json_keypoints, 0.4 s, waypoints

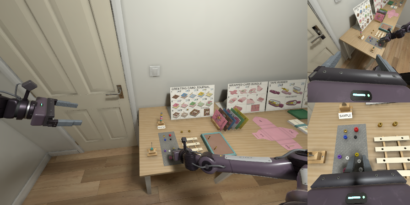R 452 -215 44, 63 2 -77, 3 -100 0, 22. L 497 277 419, 39 -68 -62, -88 -47 -5, 110. Base. Camera 139 -11 735, 77 -11 -63, -14 -99 0
{"right": {"points": [375.5, -217.3, 136.4, 451.0, -193.7, 43.8, 452.3, -236.1, 43.7]}, "left": {"points": [449.8, 358.0, 493.9, 439.4, 246.4, 416.0, 554.3, 307.1, 422.4]}, "base": [0.0, 0.0, 0.000]}

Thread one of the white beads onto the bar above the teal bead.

{"right": {"points": [376.5, -216.5, 113.0, 451.8, -193.5, 19.9, 453.0, -235.9, 20.1]}, "left": {"points": [449.9, 357.9, 493.7, 439.7, 246.4, 415.7, 554.5, 307.0, 422.2]}, "base": [0.0, -0.1, 0.000]}
